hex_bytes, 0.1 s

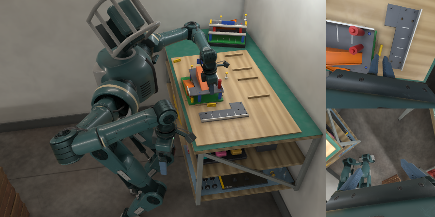R -20 814 675, 0 100 0, -21 0 -98, 110. L 206 960 1222, 12 99 2, 7 1 -100, 13. Base. Camera 1071, -3 66 75, 100 4 0

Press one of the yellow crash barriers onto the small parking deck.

8008008008008008000007FF7FF862804967800E18800800800
